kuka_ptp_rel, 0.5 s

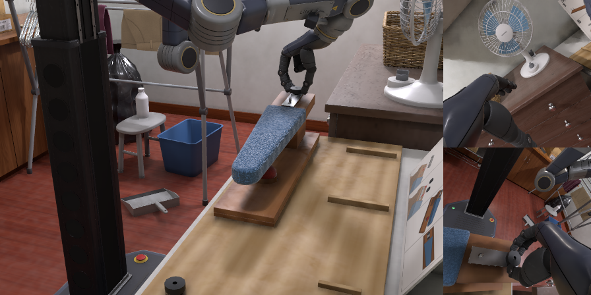R joints -6 67 -57 42 84 -108 -111, 462 39 149, 1 -1 -100, -93 37 -1, 22, tips 14 27 124, 24 64 125, 6 64 125, -11 42 56, -22 42 51. L joints 34 3 35 137 52 -103 -40, 323 359 242, 34 0 -94, -94 0 -34, 96, tips 15 12 123, 21 -106 124, 4 -106 125, -13 -107 122, -28 -104 102. Torso joints 640. Base. Camera 705 -1077 477, -33 86 -39, 93 36 -1

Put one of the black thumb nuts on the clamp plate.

R: PTP_REL {A1 17.11, A2 -15.97, A3 2.14, A4 31.92, A5 -13.87, A6 21.96, A7 53.93}
R: GRIP(6.8)
R: SET_index({index_x 0.1, index_y 1.2, index_z 0.4})
R: SET_middle({middle_x 0.5, middle_y 0.9, middle_z -0.3})
L: PTP_REL {A1 -0.03, A2 0.04, A3 -0.01, A4 -0.14, A5 -0.06, A6 0.05, A7 -0.06}
